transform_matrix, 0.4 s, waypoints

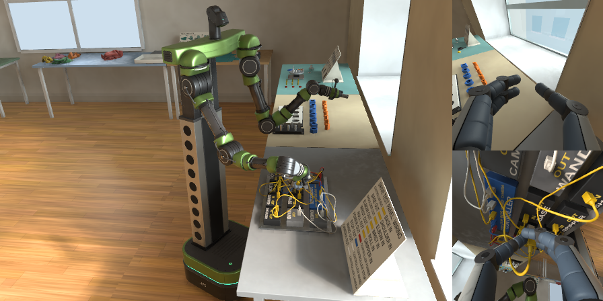R 623 -145 154, -28 45 -85, -62 -76 -20, 0, tips 0 -8 142, 12 -1 140, -12 16 147. L 471 635 348, 15 93 -35, 98 -19 -10, 24, tips 0 21 145, 12 -20 146, -12 -20 147. Base. Camera 1446 -1618 1147, -59 69 -43, 78 63 -6
right matrix: 0.732 -0.622 -0.277 0.623 -0.470 -0.756 0.455 -0.145 -0.493 -0.202 -0.846 0.154; gripper: 0.000; thumb: 0.000 -0.008 0.142; index: 0.012 -0.001 0.140; middle: -0.012 0.016 0.147
left matrix: 0.161 0.976 0.149 0.471 0.322 -0.194 0.926 0.635 0.933 -0.102 -0.346 0.348; gripper: 0.024; thumb: 0.000 0.021 0.145; index: 0.012 -0.020 0.146; middle: -0.012 -0.020 0.147
base: 0.000 0.000 0.000

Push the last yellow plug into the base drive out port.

right matrix: 0.717 -0.609 -0.339 0.623 -0.396 -0.756 0.521 -0.132 -0.574 -0.240 -0.783 0.092; thumb: 0.000 0.009 0.134; index: 0.012 -0.006 0.138; middle: -0.012 -0.011 0.133
left matrix: 0.161 0.976 0.148 0.471 0.322 -0.194 0.926 0.635 0.933 -0.101 -0.346 0.348; index: 0.012 -0.019 0.146; middle: -0.012 -0.021 0.146
